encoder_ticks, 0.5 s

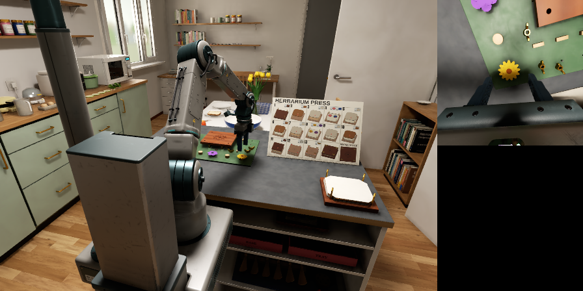R joints -12 37 -28 96 21 52 76, 590 -78 79, 0 0 -100, 98 -19 0, 66. Torso joints 516. Base. Camera -451 -258 560, 87 25 -42, 27 -96 -1
1916,2469,1729,3142,2287,2641,2913,66,516,0,0,2048

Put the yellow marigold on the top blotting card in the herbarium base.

1922,2484,1737,3152,2296,2617,2904,58,516,0,0,2048
